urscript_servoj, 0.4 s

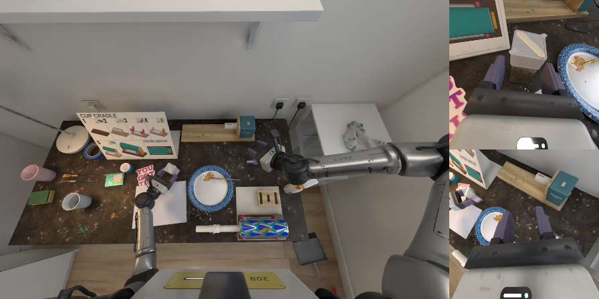R joints 89 49 -128 133 -6 -44 -87, 433 -124 314, 62 53 -57, 65 -76 1, 40. L joints -17 4 19 88 91 -46 84, 388 300 60, 84 -45 -30, -46 -89 1, 66. Torso joints 581. Base. Head 0 69. Camera 216 0 864, 36 0 -93, 0 -100 0
servoj([1.5461, 0.8554, -2.2321, 2.3153, -0.1054, -0.7625, -1.5098]) # right
rq_move(146) # right
servoj([-0.2967, 0.0618, 0.3380, 1.5402, 1.5866, -0.8022, 1.4704]) # left
rq_move(77) # left
set_torso([0.581])
set_base([0.000, 0.000, 0.0000])
set_head([0.0002, 1.1991])

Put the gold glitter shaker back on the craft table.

servoj([1.5458, 0.8551, -2.2320, 2.3155, -0.1056, -0.7635, -1.5096]) # right
servoj([-0.4543, 0.0922, 0.3656, 1.8075, 1.5475, -0.8110, 1.6493]) # left
set_base([0.000, 0.000, -0.0001])
